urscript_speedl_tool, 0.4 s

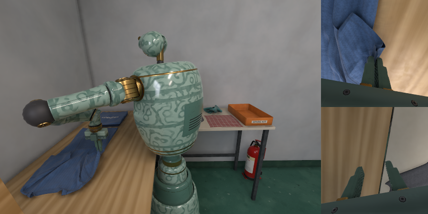R -52 391 1407, -11 98 14, 95 6 31, 43. L -369 480 751, -1 100 0, 100 1 -1, 4. Base. Camera 1357, -1 31 95, 100 4 0

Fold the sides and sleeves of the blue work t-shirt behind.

speedl(in_tool([0.000, 0.000, 0.000, 0.00, 0.00, 0.00]), a=5) # right
rq_move(155) # right
speedl(in_tool([-0.041, -0.133, -0.122, 0.00, 0.01, -0.56]), a=5) # left
rq_move(243) # left
set_base([0.000, 0.000, 0.000])
